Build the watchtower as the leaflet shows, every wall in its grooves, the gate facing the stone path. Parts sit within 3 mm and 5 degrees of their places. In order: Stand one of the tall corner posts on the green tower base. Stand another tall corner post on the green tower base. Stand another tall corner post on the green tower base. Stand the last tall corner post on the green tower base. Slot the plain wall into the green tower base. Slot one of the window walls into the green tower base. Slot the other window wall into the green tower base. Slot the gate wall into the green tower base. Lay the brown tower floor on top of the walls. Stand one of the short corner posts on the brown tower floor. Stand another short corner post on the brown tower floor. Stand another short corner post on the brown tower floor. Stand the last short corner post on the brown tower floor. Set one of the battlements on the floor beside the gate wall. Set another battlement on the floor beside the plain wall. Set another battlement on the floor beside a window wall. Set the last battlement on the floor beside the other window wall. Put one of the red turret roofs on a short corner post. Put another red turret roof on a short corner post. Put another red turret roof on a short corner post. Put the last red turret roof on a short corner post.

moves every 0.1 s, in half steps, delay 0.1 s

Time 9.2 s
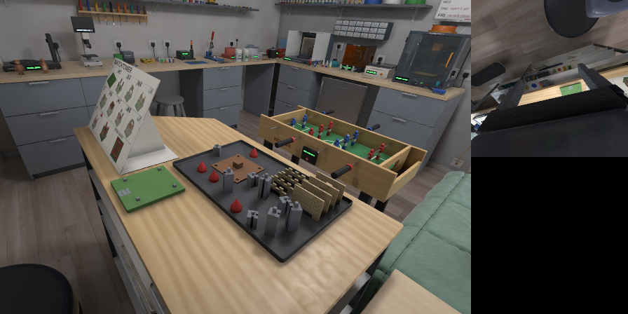C530 R389532323500600501439499580110e312467357

hold
R503498516502500498500
R507496538506500494500
R511492565509500487500
R515488591515500481500
R518484607518500477500
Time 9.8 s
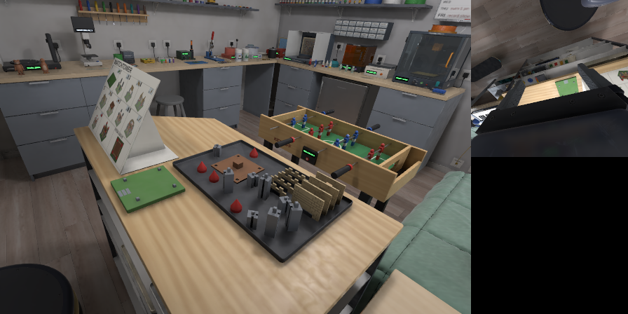C530 R391531334506600506439499580110e309467358

R520484609520500472500
R522484611520500470500
R520484613520500472500
R520488607520500474500
R517492601518500477500
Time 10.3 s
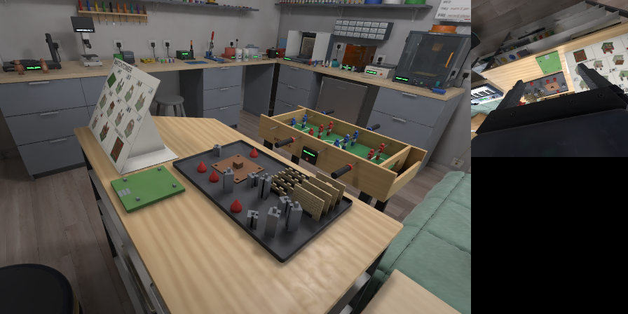C530 R396527363530593522439500580110e296468361

R514498581515500483500
R510508555509500489500
R506512530
hold
hold
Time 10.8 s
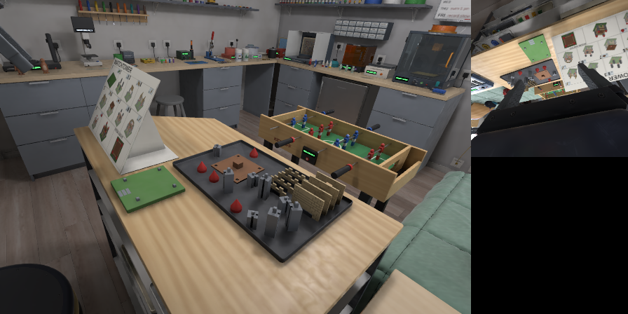C530 R399528379540587530440500580110e292468359

hold
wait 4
B500498500
B502493500
B504486500
B505478500
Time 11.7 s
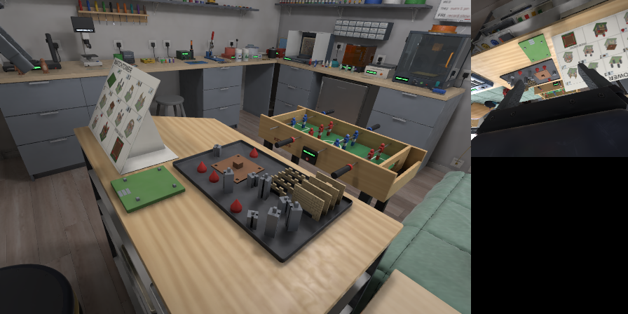C530 R399528379540587530440500580110e293468358

B507471501
B509464501
B510458501
B511451501
B513447501
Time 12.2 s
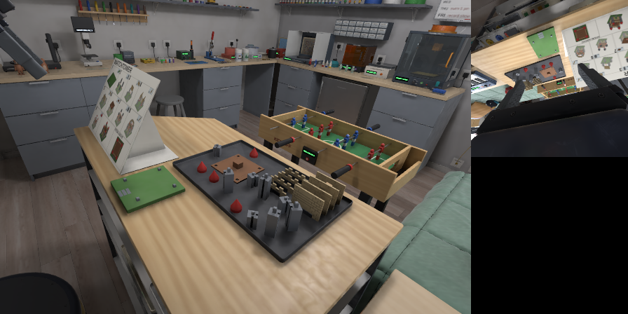C530 R413528368540587530439500580110e306468347

B514442501
B515438501
B516433501
B517431501
B517430502
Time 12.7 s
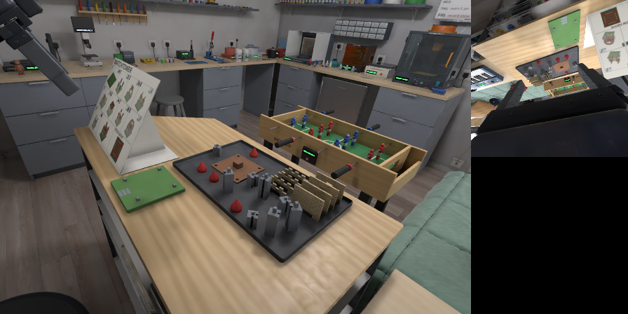C530 R438528348540587530439500579110e332468327

B517432502
B517431501
B517431501
B516432501
B515437501
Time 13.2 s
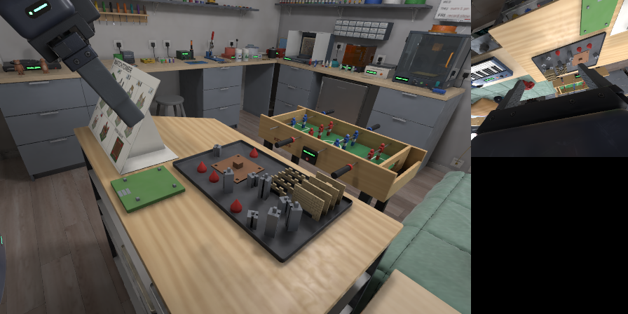C530 R469528324539587530439500579110e362468303

B515439501
B514443501
B512448501
B511453501
B510460501
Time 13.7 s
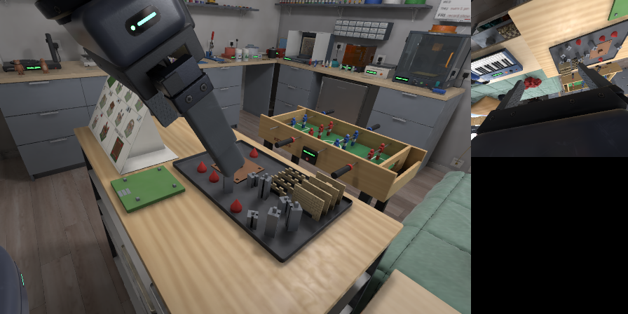C530 R495528304539587531438500579110e388468282

B508468501
B506474501
B505481500
B503488500
hold
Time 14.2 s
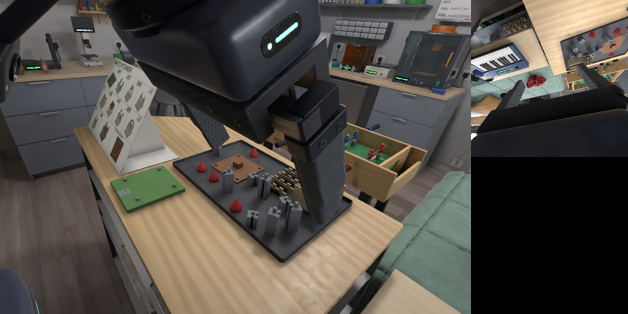C530 R509528294539587531438500579110e402468272

hold
hold
hold
hold
B505499501
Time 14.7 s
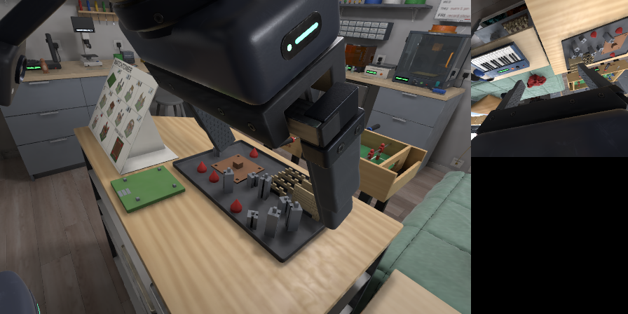C530 R509528293539587531438500579110e403468271

B515496502
B523493502
B522493502
B512496502
hold
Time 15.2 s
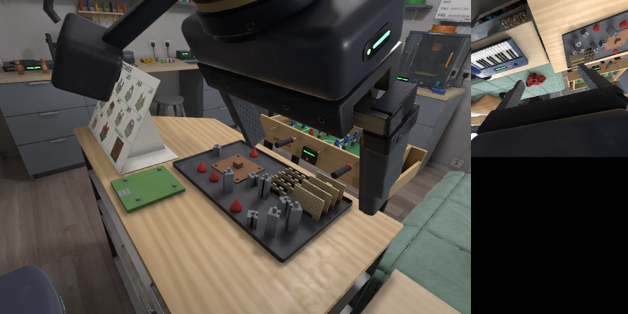C530 R518528297539587531438500578110e410468274

hold
hold
hold
R511512517498500502460
R525528536496500504460
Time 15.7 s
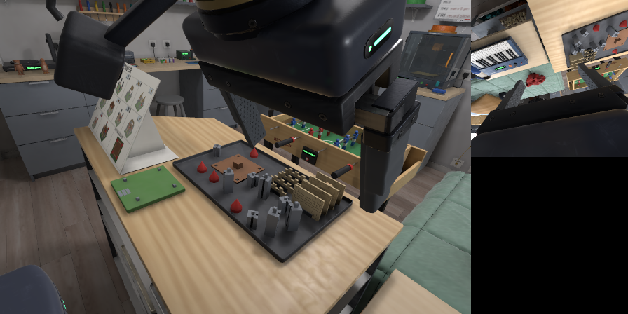C530 R517528298539587531438500578110e411468274

R538544555495498508460
R545552567493498511460
R550558575491498511460
R550558575491500511460
R550560577491500513460
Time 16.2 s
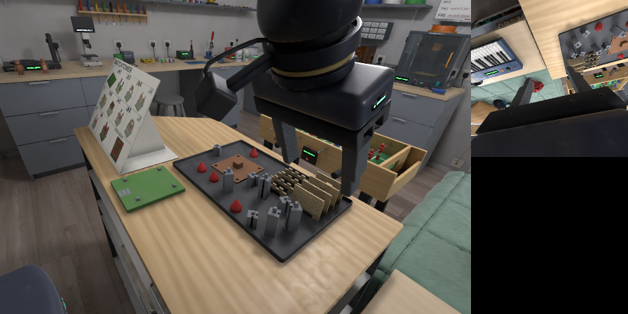C530 R529541314531592525437500577065e429467276

R548558575491498513464
R548558575491498513500
R547558573491498513500
R547564573489498513500
R543568567489498513500
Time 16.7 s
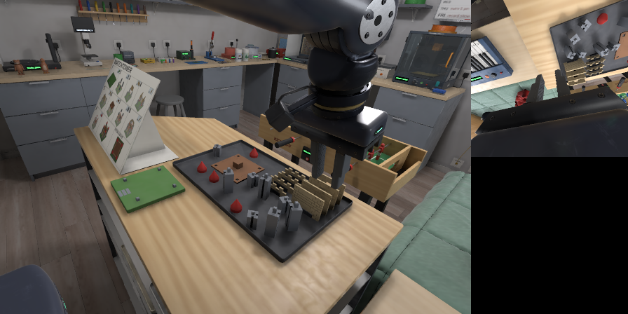C530 R542558335518597515436500577025e456474289

R538576559491498513500
R536584555491498513500
R529590546491500513500
R523594536491500511500
R516594525493498509500
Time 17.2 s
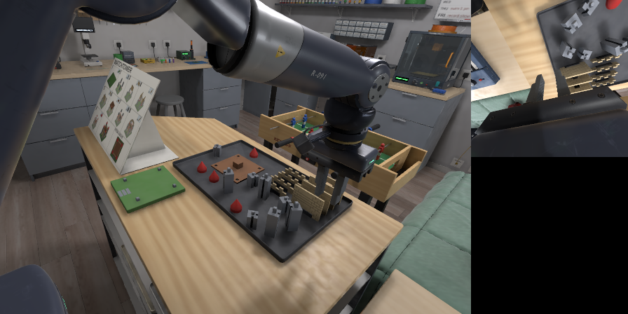C530 R552580350505600505435499576025e478491305

R509590515495498508500
R504572506496500506500
R500550502498500502500
R500526500
R498508498500500500500
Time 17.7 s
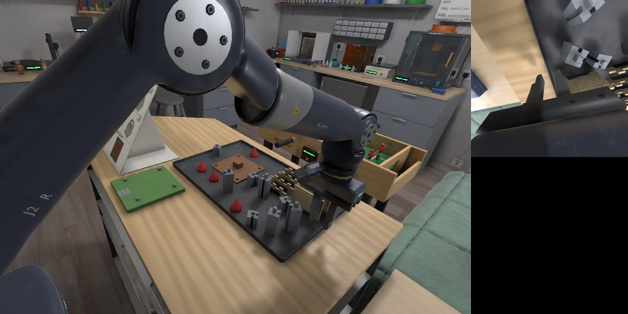C530 R554600353500600501434499575025e488505313

hold
hold
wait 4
R498496498
hold
R500498498
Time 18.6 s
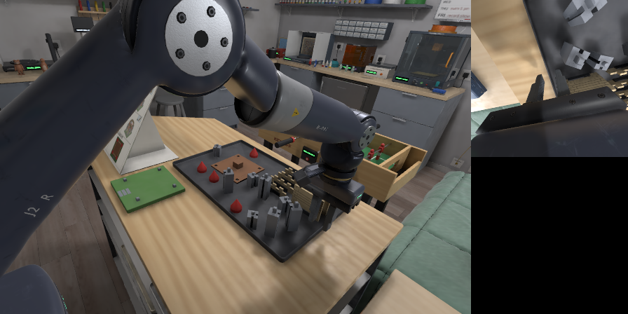C530 R553600353500600501434499576025e488505313

R500500498
hold
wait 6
R500512498
R502524500
R502530500498500500500
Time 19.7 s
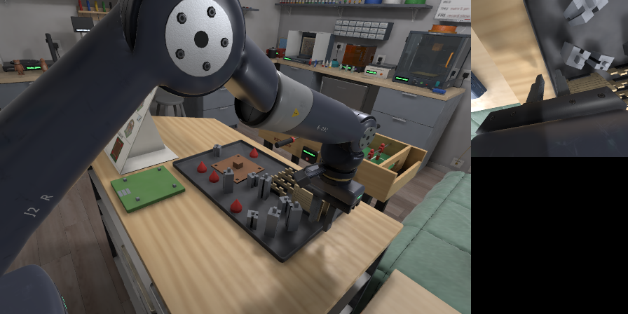C530 R554601353500600501434499576025e489505313

R500526498
R498516498
hold
hold
R500498498500500500475
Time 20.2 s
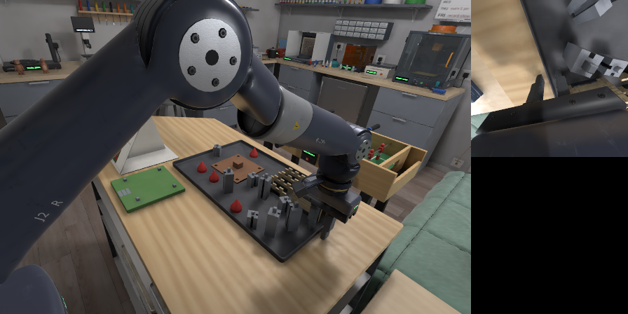C530 R554606353499600500434500576025e490508314

hold
hold
hold
hold
hold
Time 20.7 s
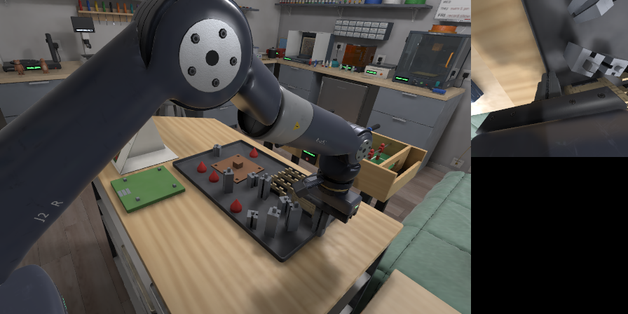C530 R554606353499600500435500576003e490508314

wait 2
R494498494500502500500
R487498491500504500500
R483498485500506500500
R481498481500506500500
R481498481500508500500
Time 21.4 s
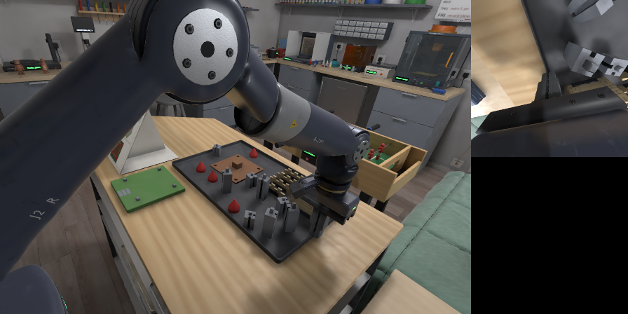C530 R552606352499600500436500577003e489506313

R481498481500508500500
R481498481500508500500
R483498481500508500500
R483498483500508500500
R487498489
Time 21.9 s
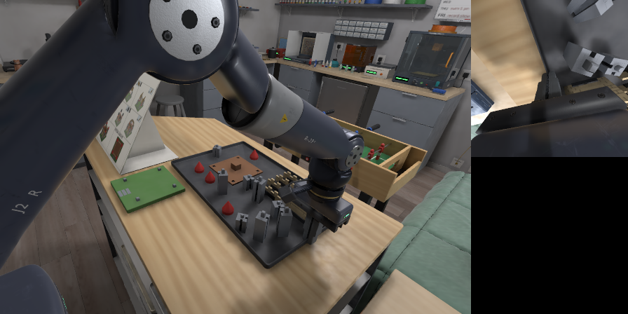C530 R547606347500600500441500581003e486501311

R491498493
R496498496500502500500
hold
hold
R496498494500504500500
R489498491
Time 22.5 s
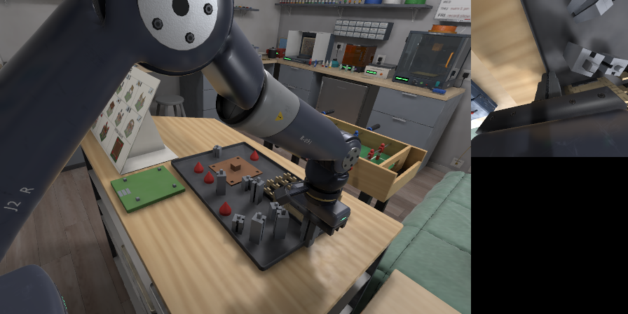C530 R545606345500600500443500582003e485500310

R483498487500508500500
R481498485500510500500
R481498483500510500500
R481498481500510500500
R481498483500512500500
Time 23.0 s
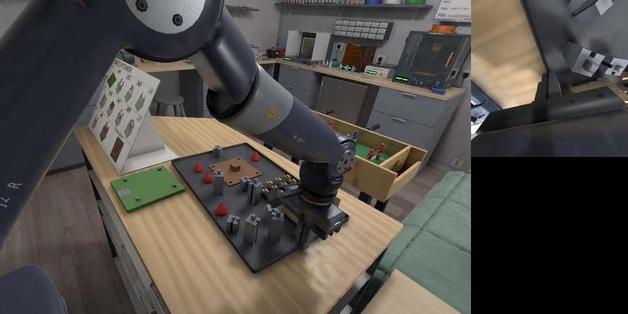C530 R542606342500600500447500585003e483497308

R481498483500512500500
R485498485500510500500
R487498489
hold
R498498496500504500522
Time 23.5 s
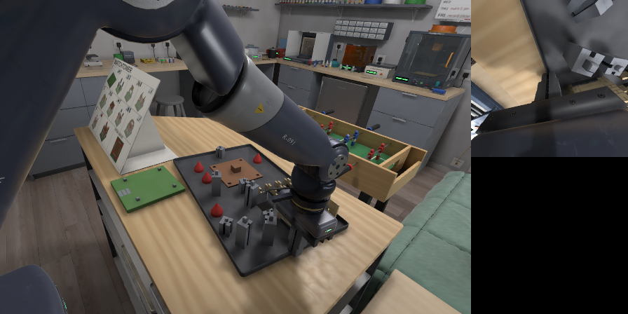C530 R537606338500600500453500588003e481494306

R498498498
hold
hold
hold
hold
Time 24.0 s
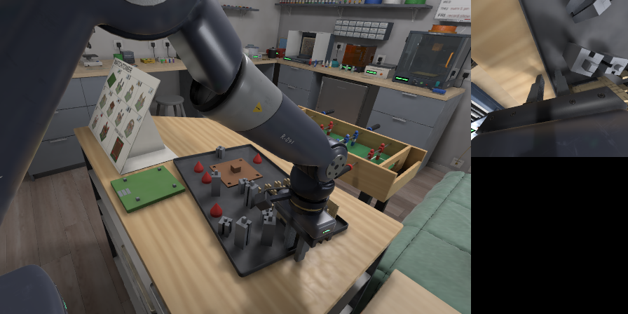C530 R537606338500600500455500589025e481493306

hold
hold
R500478498
R498454498500504500510
R496442500500516500500
R492440503500528500500
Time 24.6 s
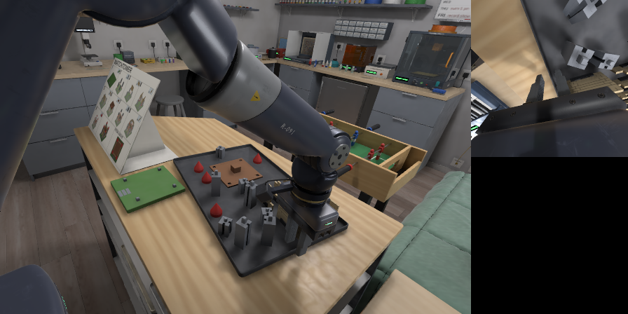C530 R537600338500600500457500590030e479491305

R488446505500536500500
R482452507500536500500
R475458512500536502500
R469464514500536502500
R463470517500536500500
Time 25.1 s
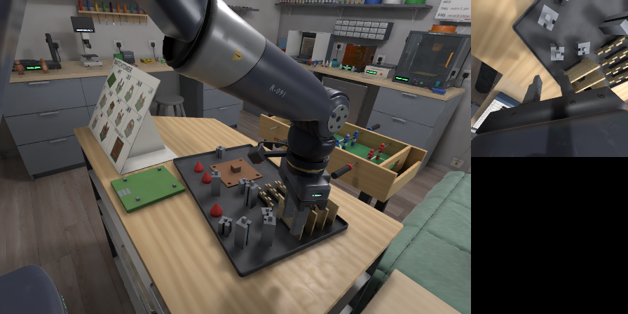C530 R532587341499600500489500599035e472485303

R459476519500534500500
R463490519500526500500
R473506514500516500500
R484508505
hold
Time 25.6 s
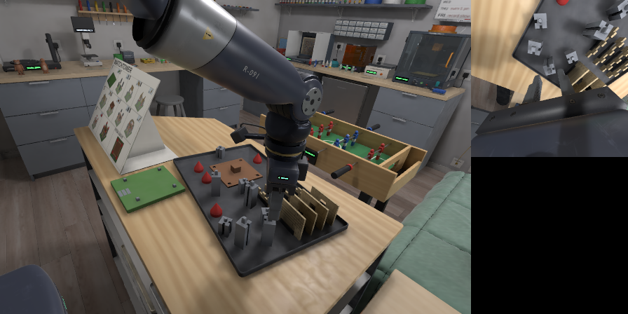C530 R524585345499600500513500599035e465482303

hold
hold
R498514500
R498530500
R498542500
R498544498
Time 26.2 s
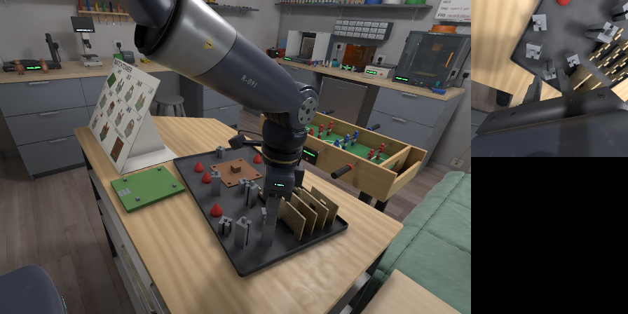C530 R523589345499600500512500599035e466483304

R498540498
R500532498
R500518498
hold
hold
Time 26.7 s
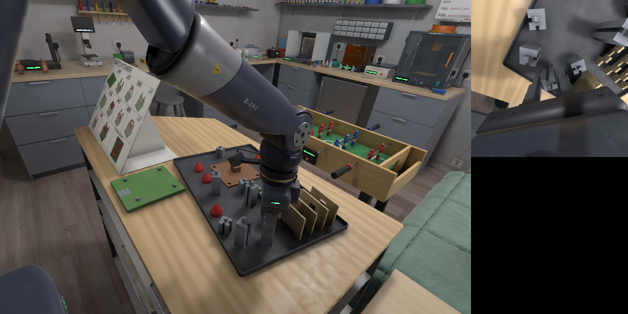C530 R523598345499600500512500599035e470486307

R498498500502500500480
hold
R500498498
hold
hold
hold
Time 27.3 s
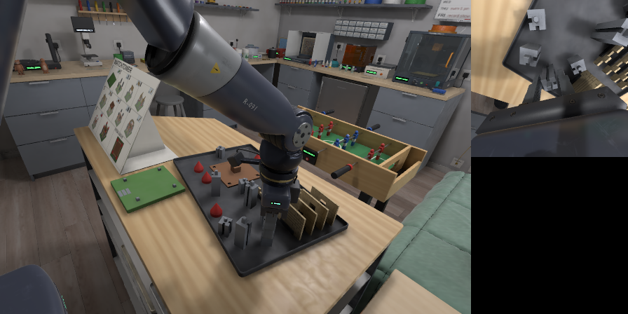C530 R523597345499600501512500599033e470486307

hold
hold
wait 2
R498474500500498500500
R494448502500496500500
R485420509500488500500
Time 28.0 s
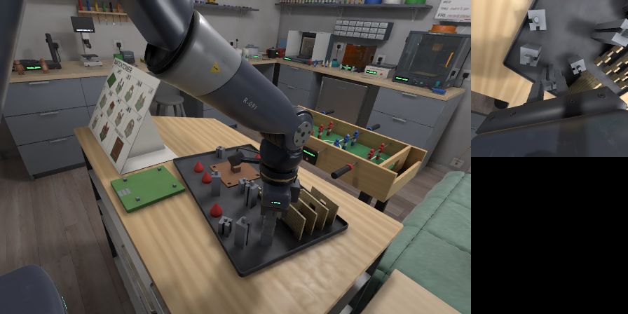C530 R523596345499600500512500599023e469485306

R471410518500478500500
R450416534500474500500
R431436545500472502500
R418462556500470502500
R412482561500468500500
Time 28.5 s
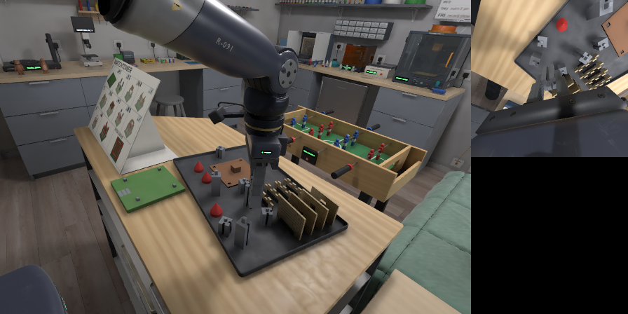C530 R513575353499600500493500600023e457477303

R410500561500468500500
R408510561502468502500
R410516561502468502500
R410518561502468502500
R410522559500470502500
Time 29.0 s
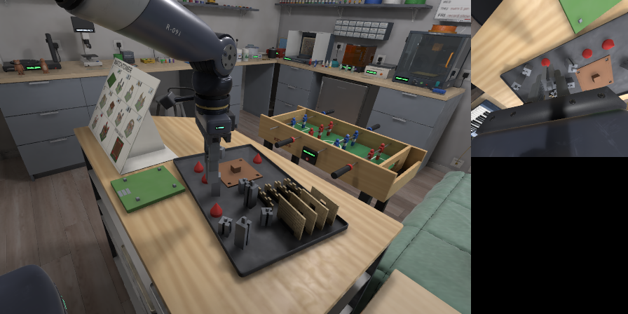C530 R488575369499600500463499593023e447476308

R412528559500470500500
R420538556502474500500
R433546545502478502500
R456548529502484502500
R481540511502492500500
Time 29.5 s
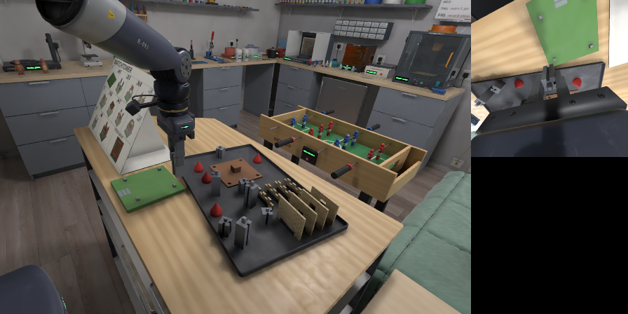C530 R466584385499600500440499580023e442480318

R494524500
hold
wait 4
R502498498
hold
hold
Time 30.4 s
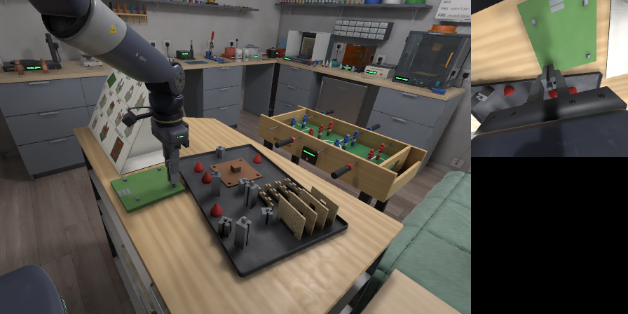C530 R463590386499600501438499578023e441482321

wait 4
R502500498
R502506498498500500500
R502510496
R500510496
R500508498
R500508498
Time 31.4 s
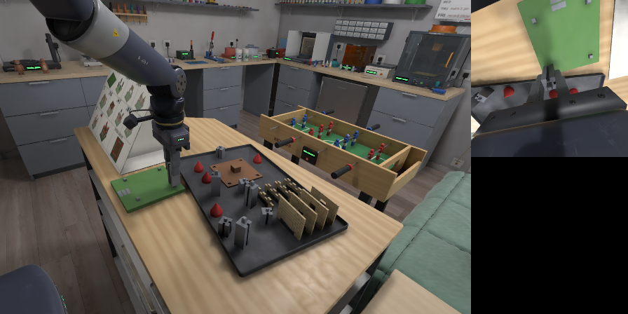C530 R464592386499600500438499578023e442482323

R500510498
R500510498
R500508498
hold
hold
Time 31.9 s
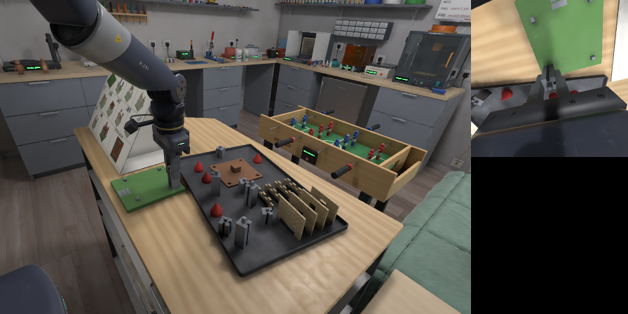C530 R464595386499600500438499578023e442483324

hold
R500498498500500500512
hold
hold
hold
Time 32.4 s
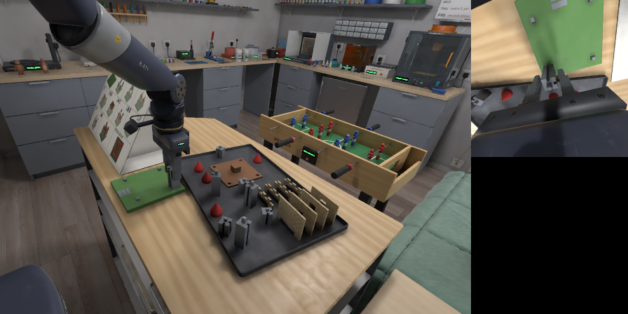C530 R464595386499600500438500578035e442483324

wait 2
R502476498
R506450498
R523432492502498498500
R549430486504496496500
R577446480506496494500
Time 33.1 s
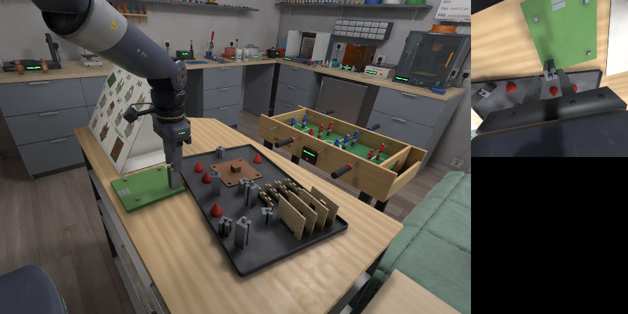C530 R466586386500600500437499578035e442480319

R597466477507494491500
R604484474507492489500
R606494474507492489500
R607500476509492489500
R606504474509492489500
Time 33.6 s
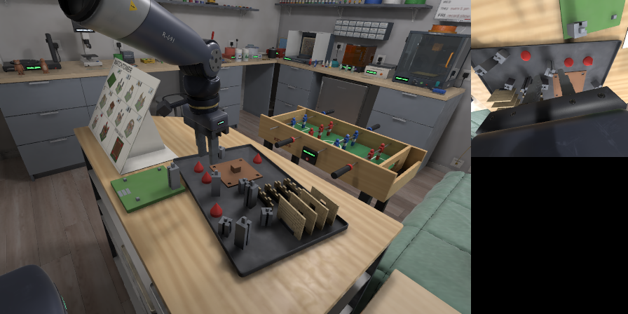C530 R491578380507600507432499574035e448479313

R597510477507494491500
R587518480507494491500
R559526486
R531528490502498496500
R512518495
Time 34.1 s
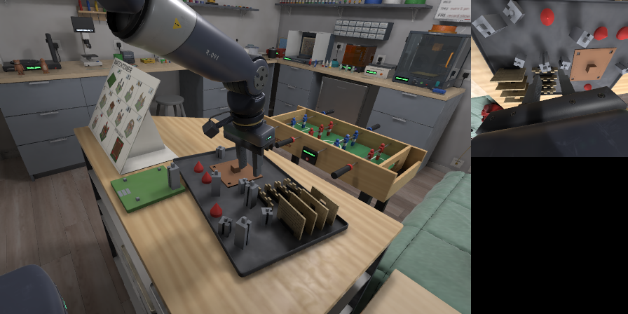C530 R515582375513598514428499570035e458482312

R502506498
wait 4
R498500498
hold
hold
hold
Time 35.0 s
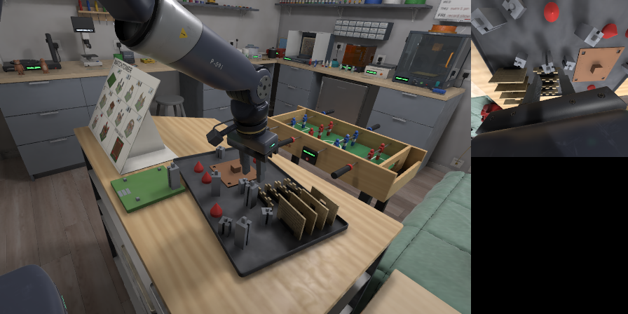C530 R516585375514598515428500569035e459483313

R500512498
R500526498
R500538498
R500542498
R500538498502500500500
R498530498
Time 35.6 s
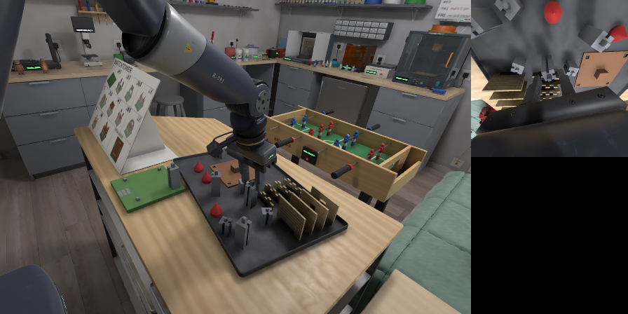C530 R516592375514598514428500569035e462485315

R498516498
hold
R500498498
R500498498500500500479
hold
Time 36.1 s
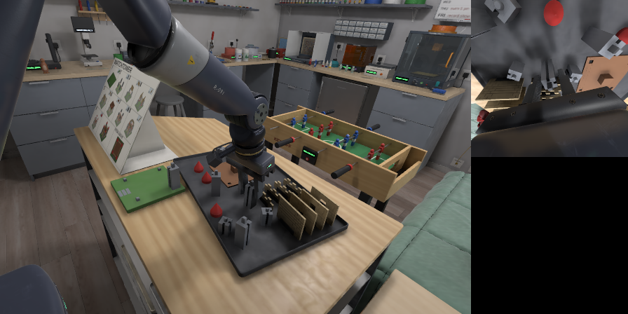C530 R516597375514598515428499569035e463487317

hold
hold
hold
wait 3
R498476498500496500500
R494450500500490500500
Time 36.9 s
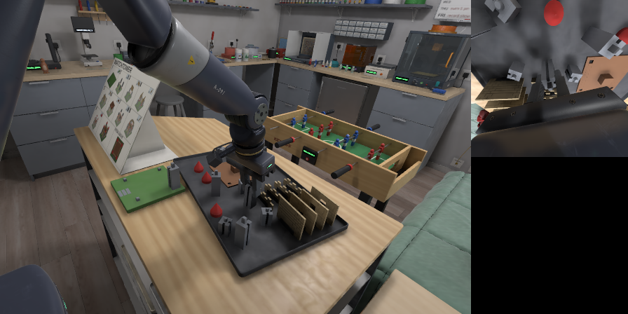C530 R516597375514598515428499569023e463487317

R482430507500480500500
R467422514500470500500
R451430522500464500500
R442444526500464500500
R436460529500464500500
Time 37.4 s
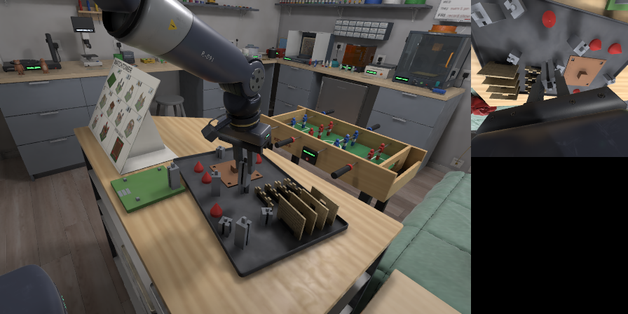C530 R509580378510598518415499553023e456481311

R434472529500464500500
R434484529500464502500
R432488531500462502500
R434492529500462500500
R434494529500464500500
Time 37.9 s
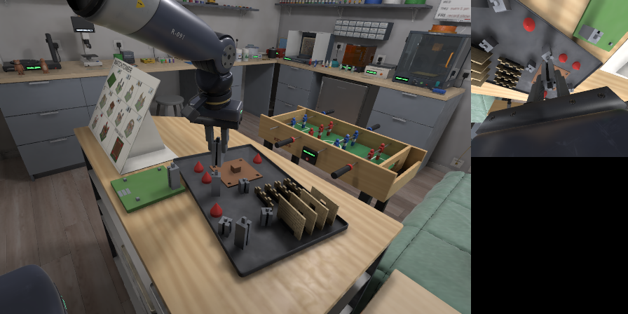C530 R491573386503598520402499520023e448478311

R434498529500464502500
R436500529502464502500
R434500529502462500500
R432502529500462500500
R432506529500464500500
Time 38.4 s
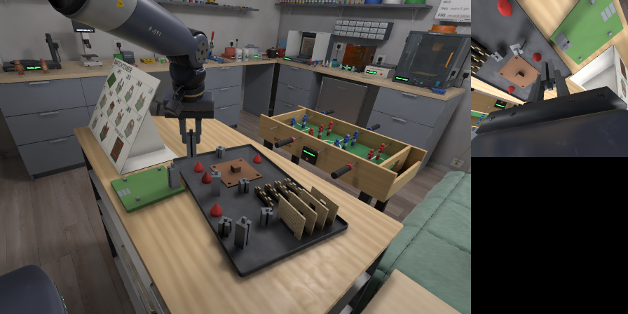C530 R472573396496598520402499482023e442478315

R432512529500464502500
R432520529500464502500
R432530529500464500500
R440548525500466500500
R451560520500468500500
